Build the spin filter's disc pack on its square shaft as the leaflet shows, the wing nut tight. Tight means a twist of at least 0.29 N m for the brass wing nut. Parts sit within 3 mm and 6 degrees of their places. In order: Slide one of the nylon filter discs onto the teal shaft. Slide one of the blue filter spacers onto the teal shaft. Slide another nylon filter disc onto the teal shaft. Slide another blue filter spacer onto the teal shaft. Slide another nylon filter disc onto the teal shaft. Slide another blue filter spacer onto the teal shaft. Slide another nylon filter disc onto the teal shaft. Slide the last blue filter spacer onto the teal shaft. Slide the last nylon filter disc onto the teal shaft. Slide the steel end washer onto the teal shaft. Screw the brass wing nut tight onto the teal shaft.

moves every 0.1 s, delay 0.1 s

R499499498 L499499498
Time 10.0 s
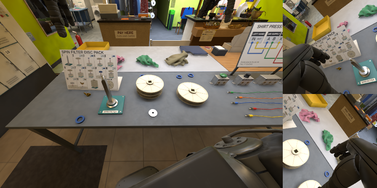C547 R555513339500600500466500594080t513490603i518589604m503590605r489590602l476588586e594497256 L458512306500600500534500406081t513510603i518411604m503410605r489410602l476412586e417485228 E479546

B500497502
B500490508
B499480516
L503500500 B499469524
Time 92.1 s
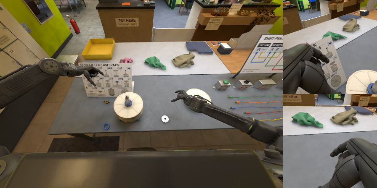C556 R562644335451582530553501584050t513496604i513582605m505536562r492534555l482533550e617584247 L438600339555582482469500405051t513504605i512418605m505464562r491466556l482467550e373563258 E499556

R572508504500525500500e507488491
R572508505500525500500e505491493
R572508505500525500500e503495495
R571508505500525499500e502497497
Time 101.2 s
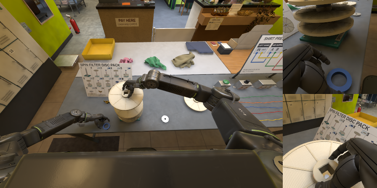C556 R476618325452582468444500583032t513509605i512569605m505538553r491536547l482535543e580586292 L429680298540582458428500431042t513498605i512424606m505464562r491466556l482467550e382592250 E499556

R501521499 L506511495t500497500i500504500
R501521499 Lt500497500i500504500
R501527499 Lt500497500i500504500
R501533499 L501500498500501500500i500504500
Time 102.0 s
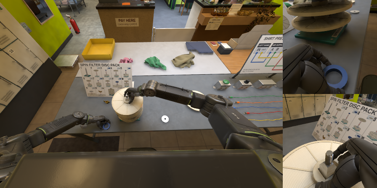C556 R476636325452582468444500583032t513509605i512568605m505538553r491536547l482535543e578593288 L431683296540582458427500431033t513493605i513430606m505464562r491466556l482467550e384595250 E499556

R501507499 Lt500501500i500500499
R501505499 Lt499495500i500506500m500500499r500500499l500500499
Lt500488499i501512499m500500497r500500497l500500498
Lt499483498i501517498l501500498
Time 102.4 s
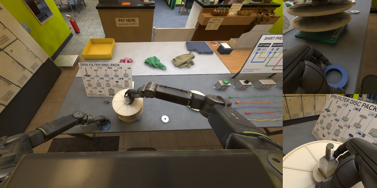C556 R476638325452582468444500583032t513509605i512568605m505538553r491536547l482535543e577594288 L431683296540582458428500431032t514492605i513431605m505463562r491466555l482467550e384595250 E499556

Lt500484498m500500497l501500498
Lt500482497i501518497m500500497r500500498l501499498
Lr500500498
Lm500500497r500500498l500500498
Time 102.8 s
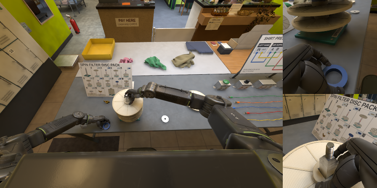C556 R476639325452582468444500583032t513509605i512568605m505538553r491536547l482535543e577594288 L431683296540582458428500431029t514490605i513433605m505463558r491466552l482466547e384595250 E499556

Rt501509499i501491499 L500495499r500500498l500500498
Rt499500500i500499500 L500486499
Rt500499500i500501500 L501473499m500500498r500499498l500499498
Rt500499500i500502500 L501460499
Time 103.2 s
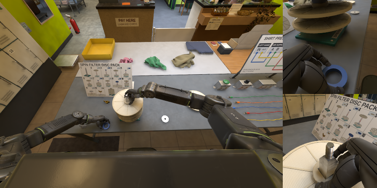C556 R476639325452582468444500583034t513507605i512569605m505538553r491536547l482535543e577594288 L431681296540582458428500431029t513490604i512433605m505463555r492466550l482466545e384594250 E499556

R505495501t500498500i500502500 L501448499
R511490505t500498500i500503500 L500439499m500499498r500499498l500499499e476457493
R521483511500501500500t500492500i500508500m500499503r500500502l500500502 L501433500
R533479516t500491500i500510500m500499506r500499503l500499502 L503430500
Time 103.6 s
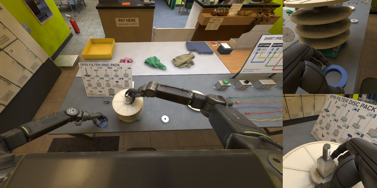C556 R477638326452582468444500583037t513505605i512572605m505538553r491536547l482535543e578593288 L431668296539582459428500431029t513490604i512433605m505463554r492465549l482465544e377584248 E499556

R546480517500506500500m500498506r500498506l500498505 L509431504
R557486515500513500500m500499506l500499503 L517433510
R565495511500519500500m500500504r500500503 L527439516
R568504507500523500500r500500502l500500501 L535445522
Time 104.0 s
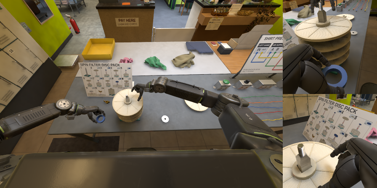C556 R492632332450582472451500587050t513496605i512582605m505536560r491534553l482533547e588589286 L434644298539582459428500431030t513490604i512433605m505462552r492465547l482465543e371570245 E499556

R570510505500525500500r500500502l500500501 L541450527
R570513503500525500500 L544452529
R570514502500525500500l501500501e536496458 L545455530
R569515501500525500500r500500501l501500501e532494459 L546457531
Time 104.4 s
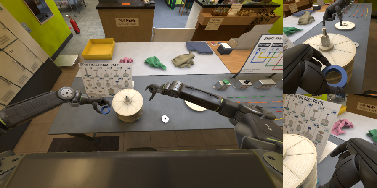C556 R513634334444582487476500597050t513496605i512582605m505537562r492534555l481533548e601588273 L446628307539582458428499431030t513490604i512433605m505462552r492465547l482465543e372570250 E499556

R569515501500525500500l501500501 L549463532
R569515501500525500500l500500501 L552472534e525514548
R569515502500525500500l500500501 L552484534t499483497r500499499
R569515502500525500500 L549495532
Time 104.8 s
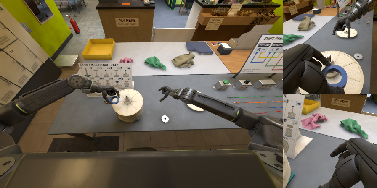C556 R535639335443582502504500600050t513496605i512582605m505537562r492534555l482533549e611587260 L461617317539582458427499431030t513490604i512433605m505462552r492465547l482465543e377574262 E499556

R568515502500525500500 L540504526
R568515502500525500500 L528512518
R568515502500526500500 L517513511
R568515502500526500500
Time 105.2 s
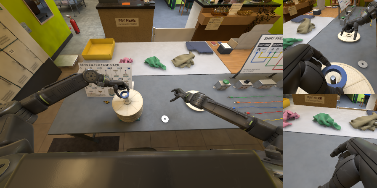C556 R557644336445582517530500595050t513496605i512582605m505537562r492534556l482533550e615585249 L473618325539582458427499431030t512490604i512433605m505462552r492464547l482465543e386579274 E499556

R567515502500526500500e506497480
R567515502500526499500e504498485
R567515502500526499500
R567515503500526499500
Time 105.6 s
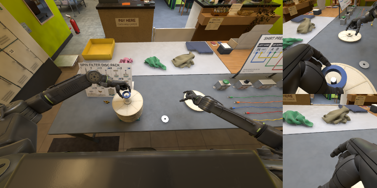C556 R578649337452582532555500583050t513496605i512582605m505537562r492534556l482533550e618583242 L475620326540582458428500431030t512490604i512433605m505462552r492464547l482465543e388581276 E499556

R568515503500526499500
R567515503500526500500
R567516502500526500500
R566517503500526500500e493512501
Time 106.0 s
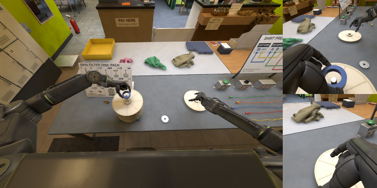C556 R600653338462582544576500565050t513496605i512582605m505537562r492534556l482533550e618584239 L475620326540582458428500431030t512490604i512433605m505462552r492464547l482465543e388581276 E499556

R561522504500525499500e489518506 Lt501483498
R552529506500523499500
R537534506500517499500
R522535505500511500500
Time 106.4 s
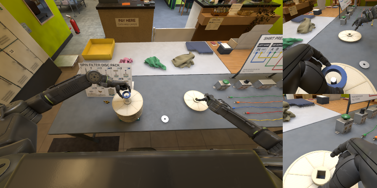C556 R620661340475582552590500543050t513496605i512582605m505537562r492534556l482533550e615589240 L475620326540582458428500431030t512490604i512433605m505462552r492464547l482465543e388581276 E499556

R509528504
R502518502
Lt502482497
hold
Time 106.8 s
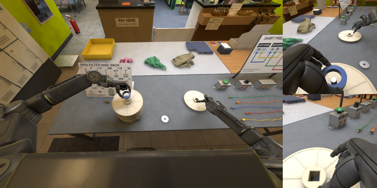C556 R624669341478582553593501537050t513496605i512582605m505537562r492534556l482533550e609596243 L475620326540582458428500431030t512490604i512433605m505462552r492464547l482465543e388581275 E499556

hold
hold
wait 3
R498499499 L498500498
hold
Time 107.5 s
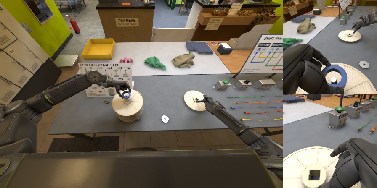C556 R624670341478582553593500537050t513496605i512582605m505537562r492534556l482533550e609597243 L475620326540582458428500431030t513490604i512433605m505462552r492464547l482465543e388581276 E499556

hold
L499499499
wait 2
R498504504t500505500i501495500 L499501499
R496509509 L498504498
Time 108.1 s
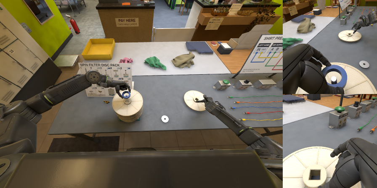C556 R623670341478582553593500537050t513496605i512582605m505537562r492534556l482533550e609597243 L475620326540582458428500431030t513490604i512433605m505462552r492464547l482465543e388581275 E499556

R493516514i500495500 L498513498
R493519516500500499500t500504500i500495500 L499521498
R493519513t500504500i500495500 L499525498
R495517509t500504500i500495500 L500524498
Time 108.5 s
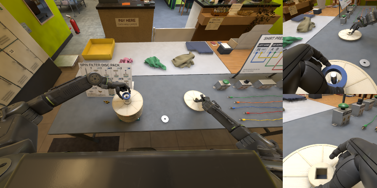C556 R622675346478582553593500537041t513502605i513574605m505537562r492534556l482533550e604601248 L474625326540582458428500431030t513490604i512433605m505462552r492464547l482465543e388582275 E499556

Rt500504500i500495500 L500522499
R498505501i500495500 L500520498
Rt500503500i500495500 L499517499
Rt500499500i500499500 L499514498
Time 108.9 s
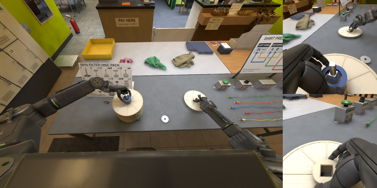C556 R621678347479582553593500537034t513506605i513570605m505537562r492534556l482533550e600604251 L474632326540582458428500431030t513490604i512433605m505462552r492464547l482465543e390585274 E499556

R499500499t500506500i500493500r500500499 L499511499
Rt500513500i501487499m500500497r500500497l500500498 L500508499
Rt500517499i501483498l501500498
hold
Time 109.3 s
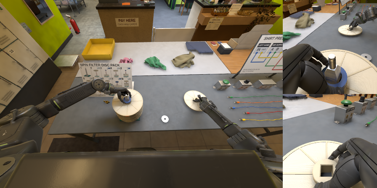C556 R621679347479582553593500537033t513507605i513568605m505537560r492534554l482533549e600604252 L474635326540582458428500431030t513490604i512433605m505462552r492464547l482465543e391587274 E499556

Rt500517498i501482497m500500497r500500498l501501498
Rr500500498l500500498
Rm500500497r500500498
Rm500500497r500500498l500500498
R499494499 Lt500491499i501509499
R497484498m500500498r500500498l500501498 L499500500t500499500i500501500
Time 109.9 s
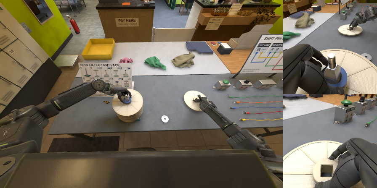C556 R621679347479582553593500537032t513508605i513568605m505537555r492534550l482533545e600604252 L474636326540582458428500431030t513490604i512433605m505462552r492464547l482465543e391587274 E499556

R490472497e518486490 Lt500501500i500499500
R480462495500498500500m500501498r500501498l500501498 L499499499t500501500i500498500
R469459494500493500500 L497495501t500502500i500498500
R460463492500486500500 L492490505t500502500i500497500
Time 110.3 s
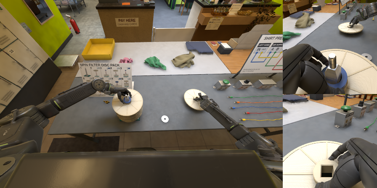C556 R617670347479582553593499538032t512508605i512568605m505537553r492534548l482534543e604601248 L474636326540582458428500431033t513492604i512430605m505462552r492464547l482465543e391587274 E499556

R455467491500479500500 L485483512502499501500t500507500i500492500m500501504r500501503l500501502
R452470491500475501500r500501499 L477478519504498504500t500511500i500488500m500500505l500501503
R452471491500474501500 L467476523507497508500m500500506r500502506l501502504e489478503
R451472491500473501500 L457478524510495512500m500500505r500501503l500501502
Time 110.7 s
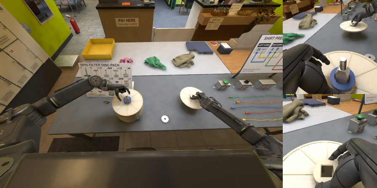C556 R604660345468582548583499556032t512508605i512568605m505538553r492535547l482535543e611594244 L470631330538584461428500430046t513500605i512420605m505463556r492465549l481466545e390585274 E499556

R452472491500473500500 L449488523511495514500m500500504l501502503
R451471491500473500500 L445504519512494515500m500501503r500500502
R452471491500473500500 L445519516512494515500m500500502l501501502
R451471492500473501500 L448532514513494515500
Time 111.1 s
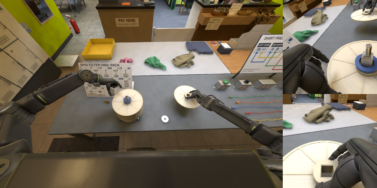C556 R588652343456582537564500577032t512508605i512568605m505538553r492536547l482535543e616587243 L454628339528592473433499426051t513504604i512417605m505463561r492466553l482468549e385578273 E499556

R451471492500473501500 L450539512513494516500m500500501r500500502
R452471492500473501500e506476516 L452542512513494516500l500499501
R452471492500473500500e504478518 L455542511512494515500
R451471492501473500500e502480520 L459540510512495514500
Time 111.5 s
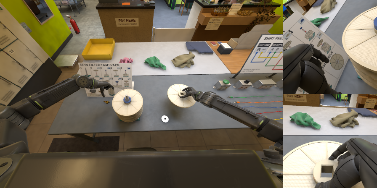C556 R572643340448582522539500592032t512508605i512568605m505538553r492536547l482535543e618580246 L438641344513598488438499421051t513504604i512417605m505463562r492466555l482467550e382578269 E499556

R451471492501473500500 L464536508510496512500
R451471492500473501500 L470529507507497509500
R451471492500473501500 L479520504
R451471492500473501500 L488511502502499503500
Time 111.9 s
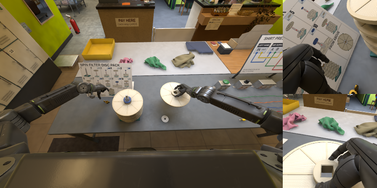C556 R557635338443582507512500599032t512508605i512568605m505538553r492536547l482535543e619574252 L426652347502600498442499419051t513504604i512417605m505463562r492466555l482467550e383581267 E499556

R450471492500472500500
R450471492500472500500
R449471492500473500500 L500500499
R450471492501473501500
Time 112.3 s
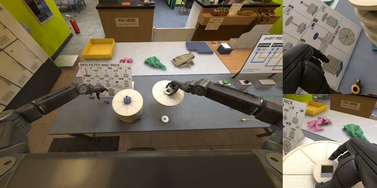C556 R544628336444582492486500599032t512508605i512568605m505538553r492536547l482535543e617572260 L424654348500600499442499418051t513504604i512417605m505463562r492466555l482467550e383582267 E499556

R450471492501473501500
R450471492500473501500
R449472492500473500500
R449474492500474500500
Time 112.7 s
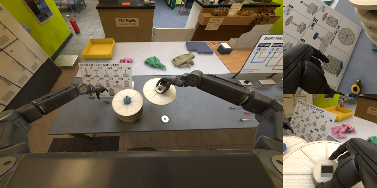C556 R526618333449582474455500589032t512508605i512568605m505538553r492536547l482535543e612574269 L424654348500600499442499418051t513504604i512417605m505463562r492466555l482467550e383582267 E499556

R447478491500474500500
R446484491500474500500
R445490490500474500500e456506538
R444496490501474501500e451507537
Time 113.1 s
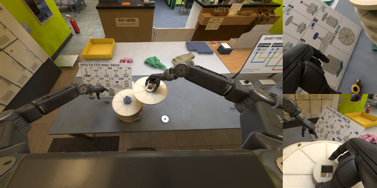C556 R509612331459582460431501573032t512508605i512568605m505538553r492536547l482535543e602576281 L424654348500600499442499418051t513504604i512417605m505463562r492466555l482467550e383582267 E499556

R444500490501474501500e447507535
R444503490501474500500
R445503490500476500500
R448503490500480500500
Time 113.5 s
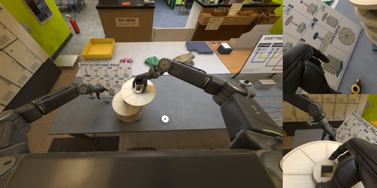C556 R492612328471582450413500550032t512508605i512568605m505538553r492536547l482535543e586578292 L424654348500600499442499418051t513504604i512417605m505463562r492466555l482467550e383581266 E499556

R454502491500485500500
R463502492
R474501494
R486500495
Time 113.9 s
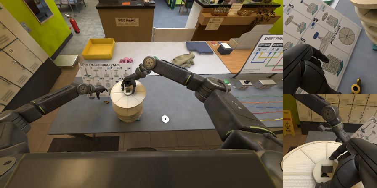C556 R478613326480582446406501535032t512508605i512568605m505538553r492536547l482535543e570579299 L425654348500600499442499418051t513504604i512417605m505463562r492466555l482467550e384581266 E499556

hold
hold
hold
hold
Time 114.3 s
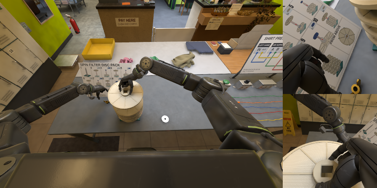C556 R475613325480582446406501535032t512508605i512568605m505538553r492536547l482535543e567580300 L425654348500600499442499418051t513504604i512417605m505463562r492466555l482467550e383581266 E499556

hold
R501499499
R502499499 L502499499
hold
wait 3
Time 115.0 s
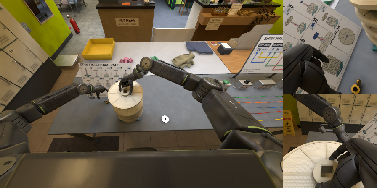C556 R475613326480582446406500535032t512508605i512568605m505538553r492536547l482535543e567580300 L425654348500600499442499418051t513504604i512417605m505463562r492466555l482467550e383582266 E499556

R502501498
R502503497
R502512497
R502521497
R501525498e496510496
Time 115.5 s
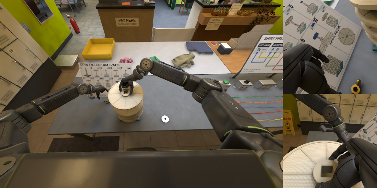C556 R475616325480582446406500535032t512508605i512568605m505538553r492536547l482535543e567580299 L425654348500600499442499418051t513504604i512417605m505463562r492466555l482467550e383582266 E499556

R501524499e495508497
R501521499
R501519499 L502499498
R501516498
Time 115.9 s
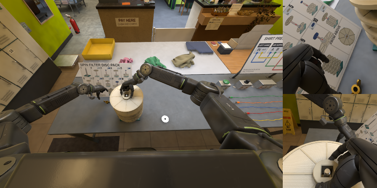C556 R475624325480582446406501535032t512508605i512568605m505538553r492536547l482535543e566584298 L425654348500600499442499418051t513504604i512417605m505463562r492466555l482467550e383582266 E499556

R501513499
R501509499
R501506499
hold
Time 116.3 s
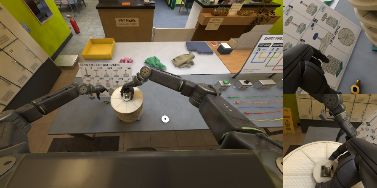C556 R475628325480582446406501535032t512508605i512568605m505538553r492536547l482535543e565586297 L425654348500600499442499418051t513504604i512417605m505463562r492466555l482467550e383582266 E499556

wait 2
R502500499t501513499i502487499
Rt500504500i500496500
R501499499t500499500i500501500
R501497500
R504492506t500498500i500501500
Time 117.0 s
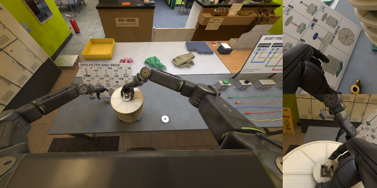C556 R475629325480582446406500535034t512507605i512569605m505538553r492536547l482535543e565586297 L425654348500600499442499418051t513504604i512417605m505463562r492466555l482467550e383582267 E499556

R509485514t500498500i500502500
R520477522501500500500t500494500i500507500m500500501r500500501l500500501
R532473524502500500500t500490500i500513500m500499505r500498503l501498502
R548476514503501499500t500492500i500510500m500498506r500499505l500498504
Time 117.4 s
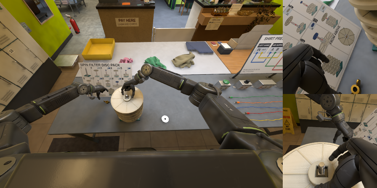C556 R477626328480582446406500535037t512505605i512571605m505538553r492536547l482535543e565584298 L425654348500600499442499418051t513504604i512417605m505463562r492466555l482467550e384582267 E499556

R561482500504502499500t500496500m500499506r500499503l500499503e551488489
R570490486505502498500m500500505r500500502l500500502
R574495478505502498500r500500502l500500501
R574499474505502498500m500500503l500500501
